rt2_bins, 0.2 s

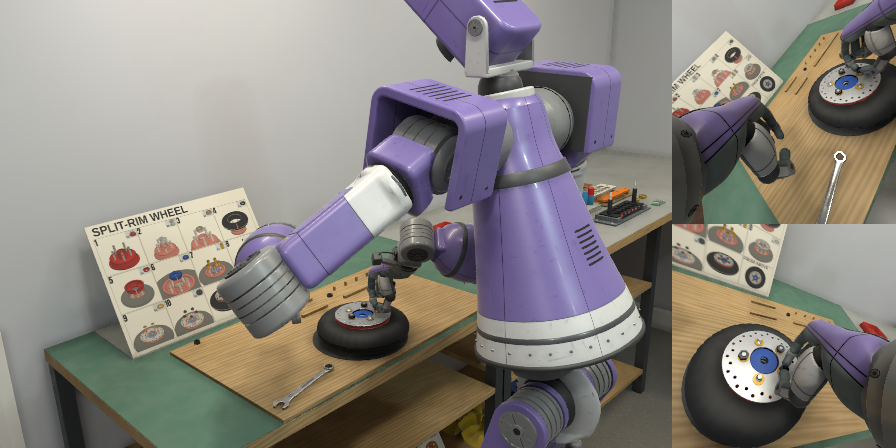R 338 -24 66, 8 12 -99, 91 -42 2, 2, tips 17 34 106, 18 57 109, 6 45 63, -10 43 56. L 357 196 122, 0 0 -100, -86 51 0, 9, tips 17 -30 106, 18 -64 108, 6 -43 74, -10 -40 66. Base. Camera -591 967 709, 69 -65 -31, -70 -71 -5

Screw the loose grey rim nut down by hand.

0 128 128 128 126 126 140 255 127 123 131 127 134 133 128 128 128 128 128 128 128 128 128 128 128 128 231 128 128 128 128 128 128 128 128 128 128 128 128 128 128 128
